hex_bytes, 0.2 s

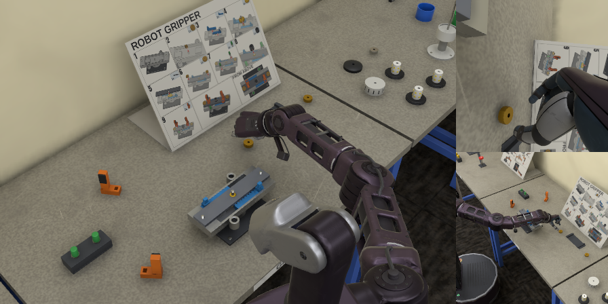R 54 994 1082, 7 79 60, -99 0 11, 23, tips 13 15 104, 13 64 105, 5 37 62, -8 34 56, -18 32 50. Base. Camera 1046, 0 70 72, 100 0 0

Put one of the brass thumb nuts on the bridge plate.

8448018677FC7F3801B6D800800800800800800800800800800800800800800800800800800
